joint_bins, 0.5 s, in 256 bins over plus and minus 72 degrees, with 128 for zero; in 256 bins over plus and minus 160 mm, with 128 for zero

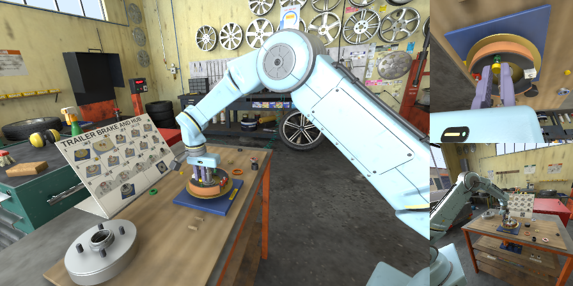R joints -7 42 3 82 -21 66 56, 644 93 113, 0 0 -100, 89 46 0, 14. Torso joints 502. Base. Camera 137 382 451, 76 -55 -36, -61 -79 -8

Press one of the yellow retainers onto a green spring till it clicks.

128 129 128 129 129 126 129 22 128 128 128 128
